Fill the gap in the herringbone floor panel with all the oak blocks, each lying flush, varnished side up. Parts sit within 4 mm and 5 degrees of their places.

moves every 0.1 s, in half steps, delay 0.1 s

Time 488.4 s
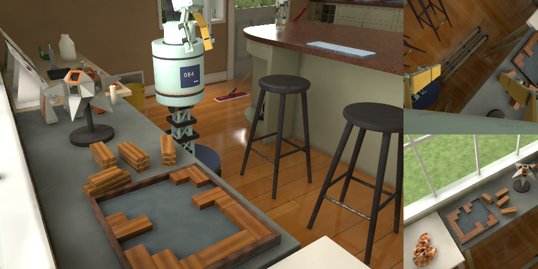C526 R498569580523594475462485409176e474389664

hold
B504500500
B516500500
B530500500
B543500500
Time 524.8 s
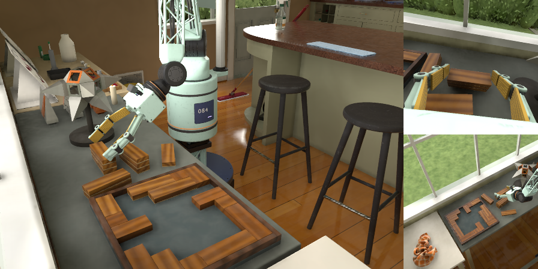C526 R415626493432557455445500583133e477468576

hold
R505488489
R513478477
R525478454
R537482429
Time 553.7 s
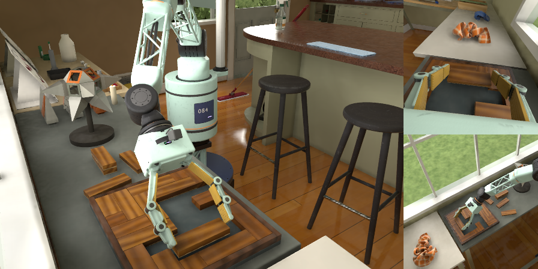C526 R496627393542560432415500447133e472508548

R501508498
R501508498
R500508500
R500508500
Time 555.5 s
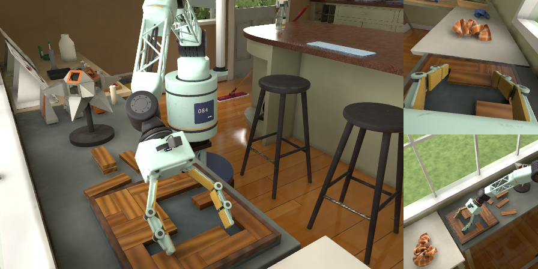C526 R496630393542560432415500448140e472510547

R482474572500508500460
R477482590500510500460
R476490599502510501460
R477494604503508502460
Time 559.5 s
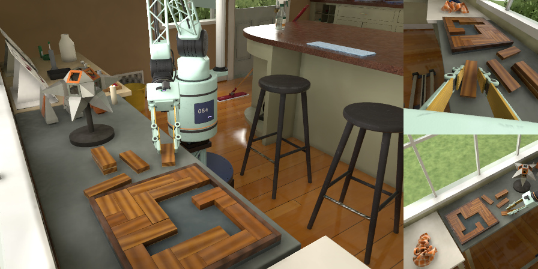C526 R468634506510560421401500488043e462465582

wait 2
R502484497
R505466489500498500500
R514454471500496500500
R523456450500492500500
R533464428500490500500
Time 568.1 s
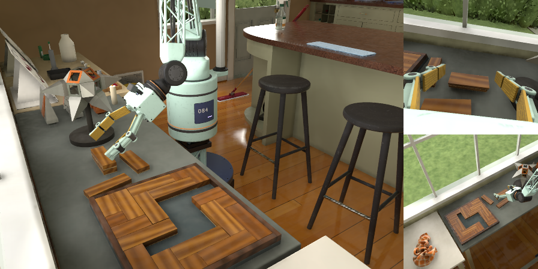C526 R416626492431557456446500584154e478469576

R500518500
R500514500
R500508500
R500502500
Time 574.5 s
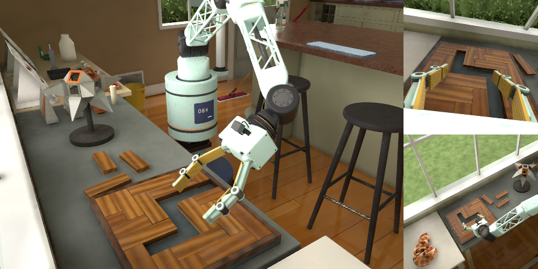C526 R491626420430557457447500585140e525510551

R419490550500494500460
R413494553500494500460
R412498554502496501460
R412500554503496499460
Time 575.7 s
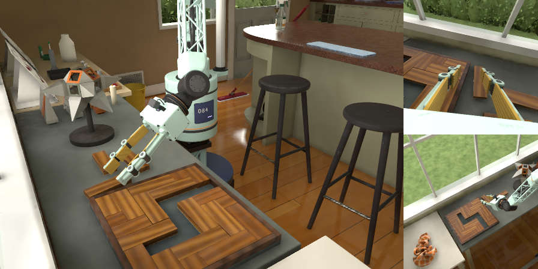C526 R437625454437555445434500575064e489480565

R468512520500500500500
R485512509
R496510502
hold
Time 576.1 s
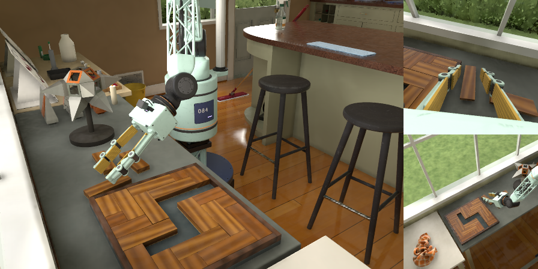C526 R429628458438555444433501574064e484480565

hold
R500500500
hold
R500502500
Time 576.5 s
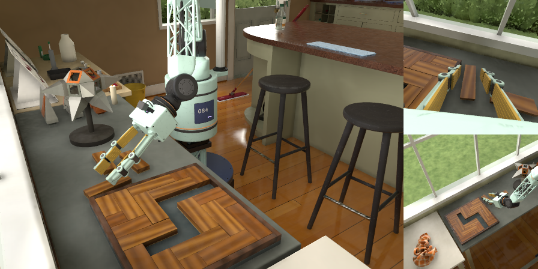C526 R430629458437555444434500575064e484480565

R500510500
R500518500
R500522500
R500518500
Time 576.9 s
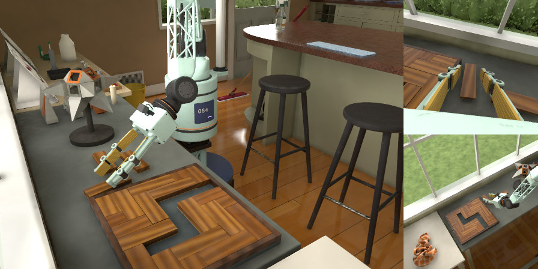C526 R430631458437555444434500575064e484482564

R500514500
R500508500
hold
hold
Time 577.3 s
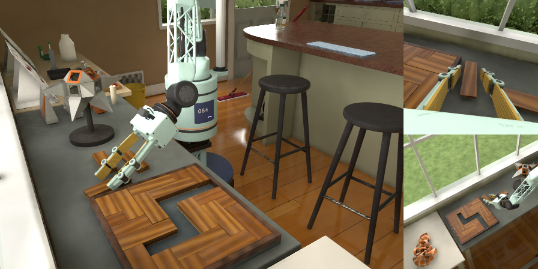C526 R430634458437554444434500575064e484484562

R500500500500498500470
hold
hold
hold
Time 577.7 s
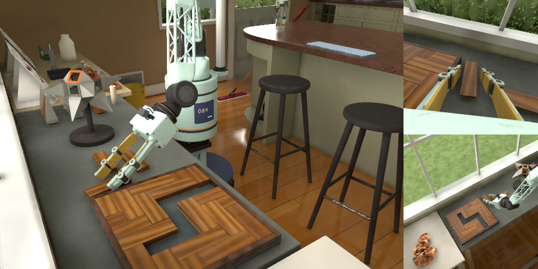C526 R430634458438554444433500574060e484484562

hold
hold
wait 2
R502484501
R504466501
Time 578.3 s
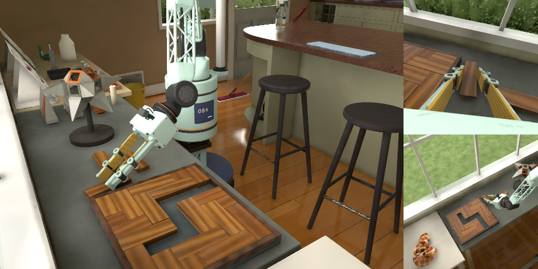C526 R430634458438554444433500574043e484484562

R516448498501502498500
R530446494503504499500
R554450487502506501500
R574462482499508502500
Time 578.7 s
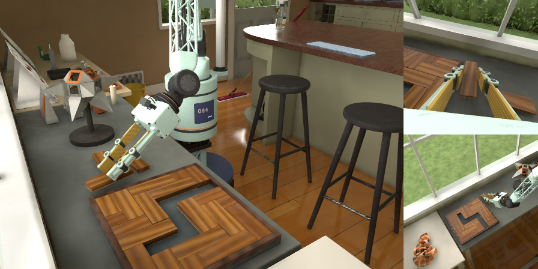C526 R433624457438555445434500575043e486477567

R588478479499508502500
R594488478499508502500
R595498479499508502500
R595502479499508502500
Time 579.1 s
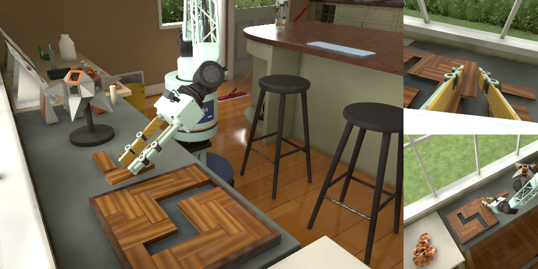C526 R451618453434555448438500579043e500477568

R595504479500506500500
R595506479500506500500
R594508478500506500500
R591508478499506502500
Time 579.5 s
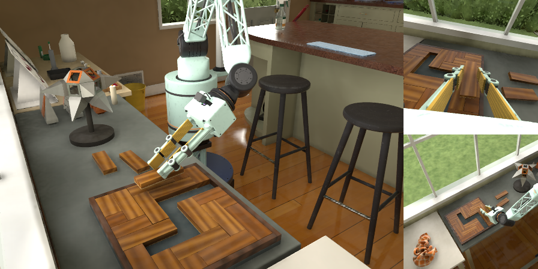C526 R472619449431555453443500582043e515484565

R579510482499506502500
R565510485497504501500
R545512489
R529514493
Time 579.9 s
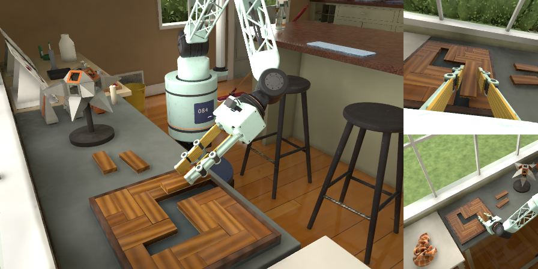C526 R490621445428555457448499585043e527492562

R514514497
R504512498500500500500
R500508500
hold
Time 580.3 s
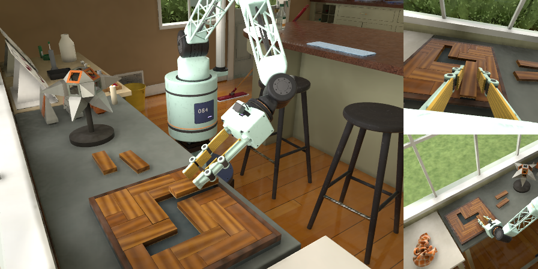C526 R494624444428554456448500585043e530495561

R499500502
hold
hold
hold
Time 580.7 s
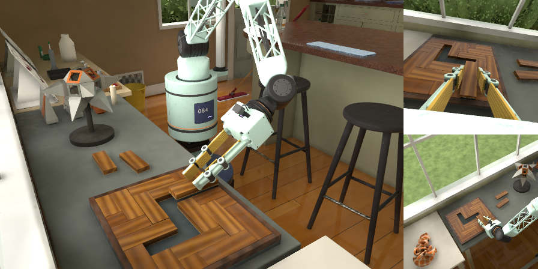C526 R494625444428554456448500585043e529495561

R500502500495500497500
R498504503488500492500
R497504505488498492500
R499506502
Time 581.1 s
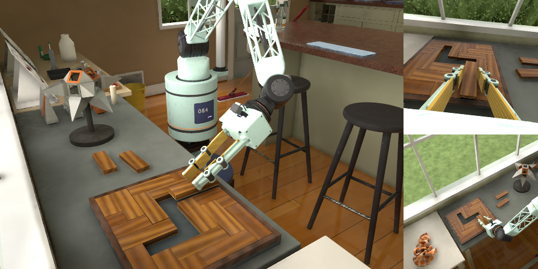C526 R494625444430554453448506585043e529494561

R500506500499500497500
R501504503
R501500506
hold
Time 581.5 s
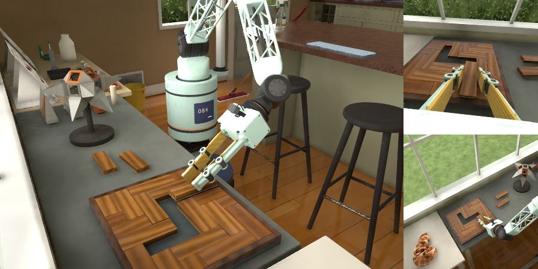C526 R494626445431555452448508585043e528493562

R500502500503500502500
R502504497508502505500
R502508497510500507500
R502510497506498506500
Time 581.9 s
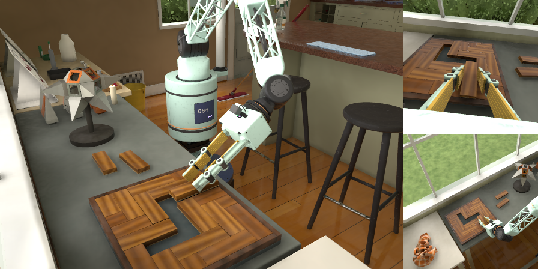C526 R494627444430555456448503586043e529495561

R503508499502498504500
R502508501
R500508500
hold
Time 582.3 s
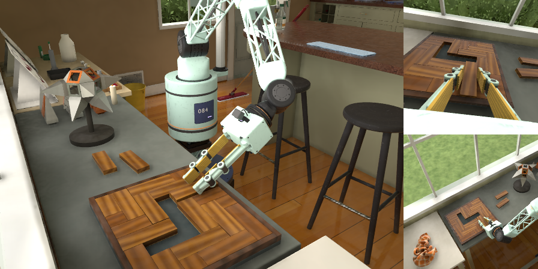C526 R494629444429555456447500585043e530497560

R500502500500500500510
R500502500500500500505
hold
R500500500
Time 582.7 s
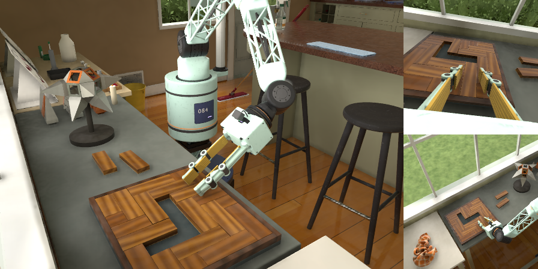C526 R494630444429555456447500585053e530498559

hold
hold
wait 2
R490490508
R476480515501500498540
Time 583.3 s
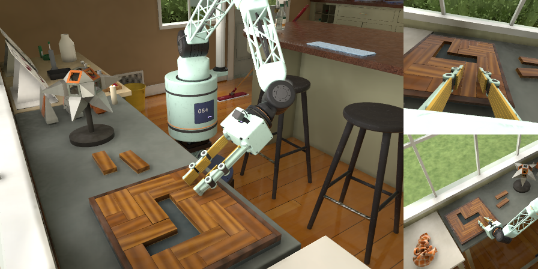C526 R494629444429555456447500585048e530498559

R454478527501500498540
R434484538501500498540
R420490548501500498540
R415494552502500497540
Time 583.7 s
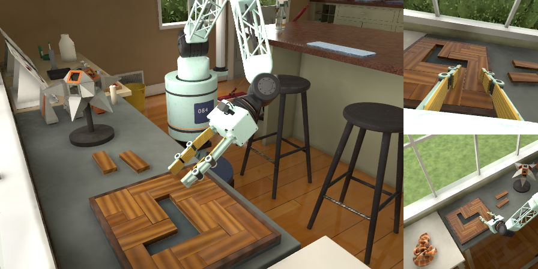C526 R483625451429555455447500585071e524490563

R412498554504502498540
R412498554504502498540
R413500553503502499540
R410500553503504499532
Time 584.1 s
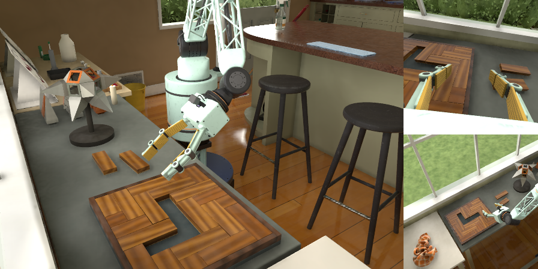C526 R463625463431557455446500584129e511481567

R411504552504502498500
R412502554
R412502554
R413504553503502499500
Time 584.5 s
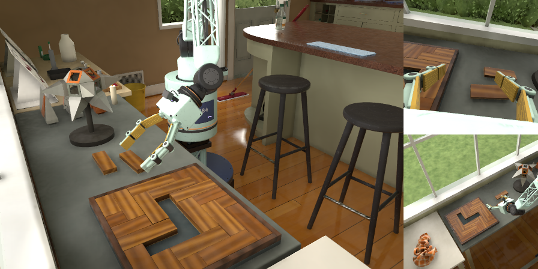C526 R444625475432558456446500584154e499474570

R413506553504502498500
R415506552
R426506547
R437508538503502499500
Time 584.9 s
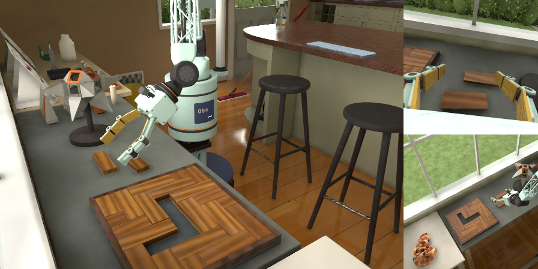C526 R425626486433559456446500584154e485470574

R452510529
R468512520
R485512509500502500500
R496510502
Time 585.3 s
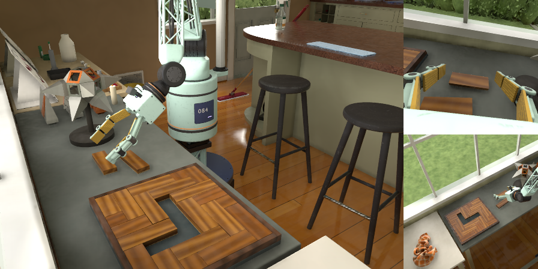C526 R416629492433560457446500584154e477469575

hold
R500502500
hold
hold
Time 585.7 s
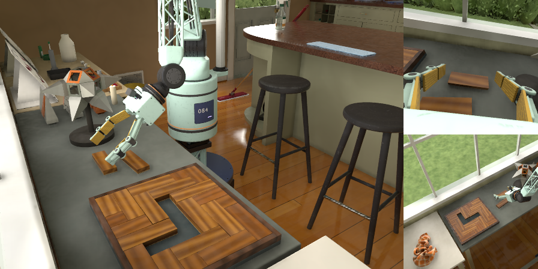C526 R415630492432560457446500584154e477470574

R500510500
R501518498500502500500
R501522498
R500518500500502500500
R500514500
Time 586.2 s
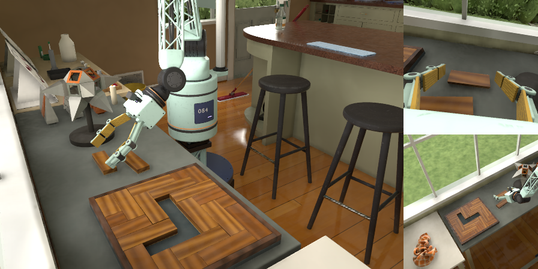C526 R415633492432560458447500585154e477473572

R500508500
hold
hold
R500500500500500500471
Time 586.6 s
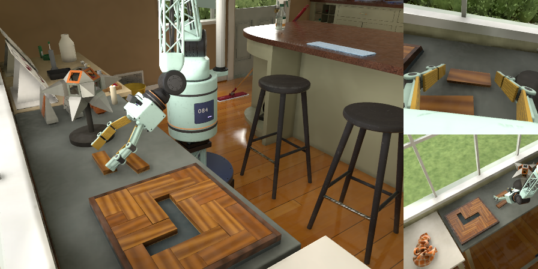C526 R415635492432560458448500585154e477474571

hold
hold
hold
hold
hold
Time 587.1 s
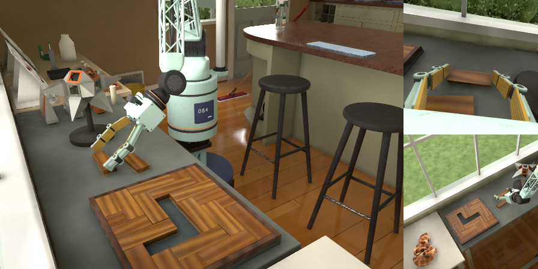C526 R415635492432560458448500585134e477474571

hold
hold
R506484494
R515468484
R534462463
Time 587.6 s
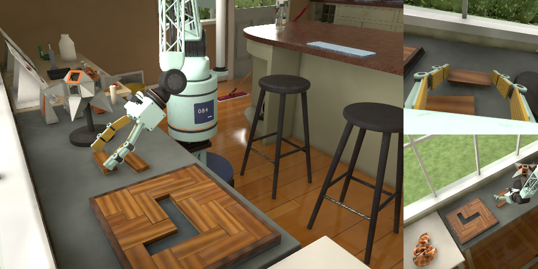C526 R416633491432560458448500585133e477473571

R552468443
R565474430
R570478422
R573484419
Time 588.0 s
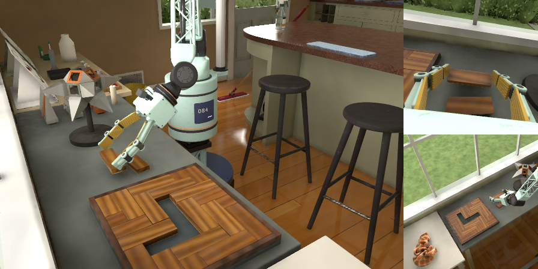C526 R428626478432561460449499586133e485472572

R573486419
R572488420
R572488420
R572490420
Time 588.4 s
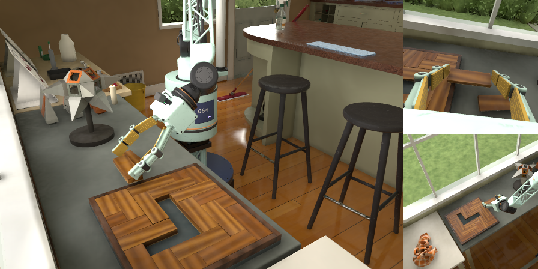C526 R444623460431561460449499586133e496478567

R573490419
R570492419
R571492417
R570496419
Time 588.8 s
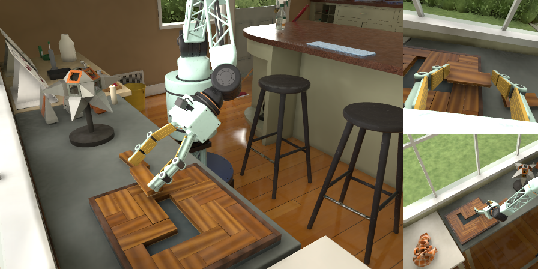C526 R460622443431561461449498586133e505487561

R570498422
R562502428
R552506439
R536514456
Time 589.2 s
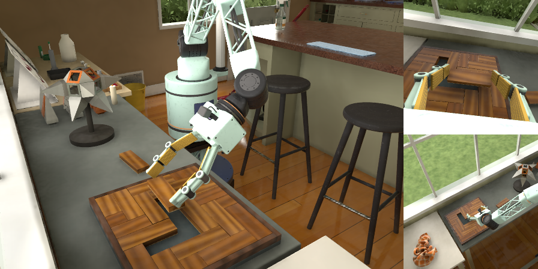C526 R475622426431561461449498586133e514499554

R522520474
R509518487
R501512496
R499508502
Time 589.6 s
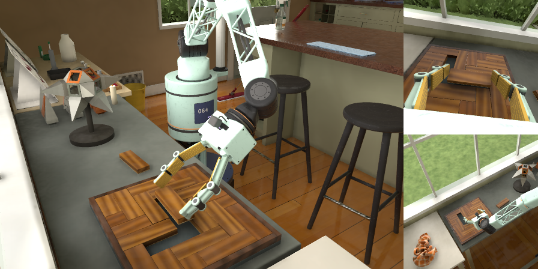C526 R480625421431560459448499586133e518507551

R499506502
hold
R497502501501500498500
R500500500
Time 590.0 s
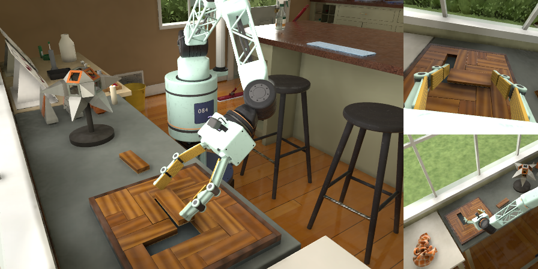C526 R480626421432560458448500585133e518507551

hold
hold
hold
R497500501502500497500
R496502499507500490500
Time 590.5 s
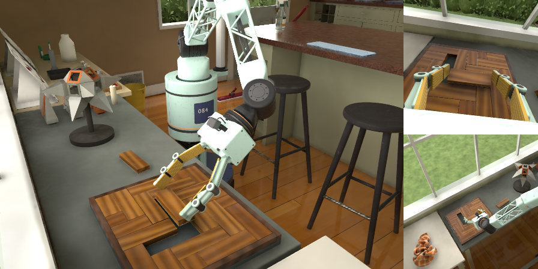C526 R480626421432561458448500585133e517506551

R495504497509500487500
R499506497
R498504499
R496502502
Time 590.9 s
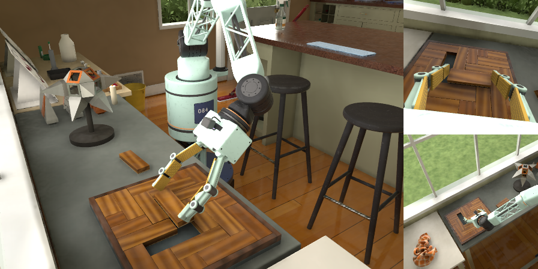C526 R479627421436567462448499585133e515506551

R493500503
R496500502
R499502502499500502500
R502504501496500507500
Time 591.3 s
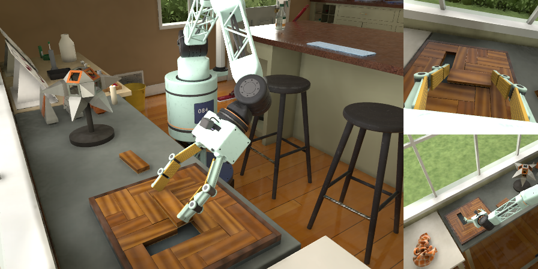C526 R478628421436567461448500585133e514505551

R503506502493500510500
R503508502493500510500
R503510502496500507500
R503510499
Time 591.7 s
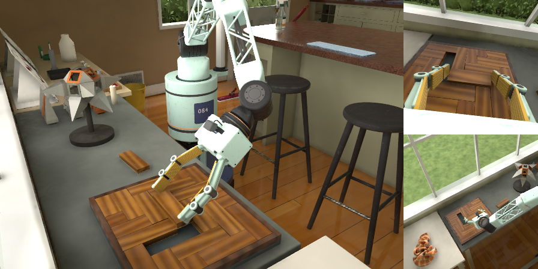C526 R478629422433562459447500585133e516507550

R501508498
R500504500
R500502500500500500510
R500500500500500500506
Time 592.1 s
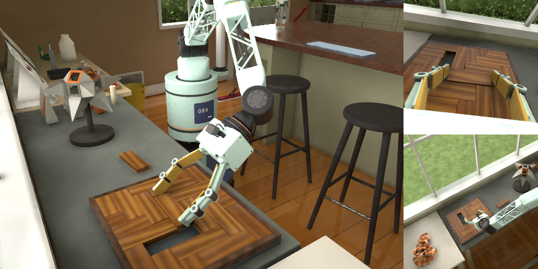C526 R479631422432560458448500585133e517509550

hold
hold
hold
hold
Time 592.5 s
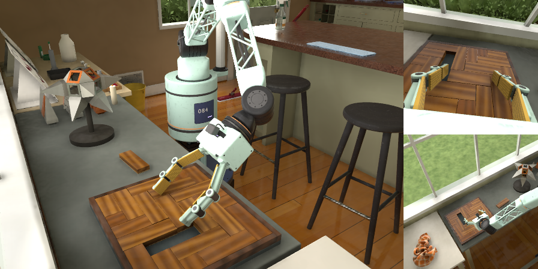C526 R479631422432560458448500585140e517509550

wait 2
R496488509
R487478523500500500515
R475476546500498500500
R464484565501498498500
R456488581503498499500
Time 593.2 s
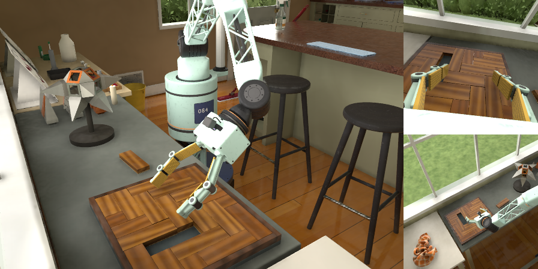C526 R476627427432560457447500585140e515502553

R452492588504498498500
R448498593504498498500
R447498592504500498500
R448500590506500499500
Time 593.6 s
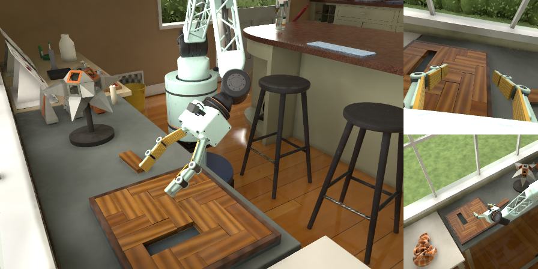C526 R466625446435560454443501582147e509486562

R447502592506500499500
R448502593
R448504590504502498500
R448504590506500499500
